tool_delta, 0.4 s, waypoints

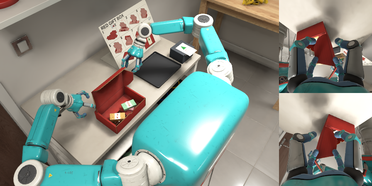R -69 849 887, -38 81 -44, 49 -23 -84, 63, tips 0 -39 123, 39 0 123, 0 38 123, -38 0 123. L -268 849 642, 36 82 44, -92 24 31, 67, tips 0 40 123, 40 0 123, 0 -40 123, -41 0 123. Base. Camera 1901, -1 76 64, 100 2 0

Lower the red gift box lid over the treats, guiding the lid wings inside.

R478512518500500500501t500500500i500500500m500500500r500500501 L480488519500500500501t500500500m500500500r500500500 B500500500
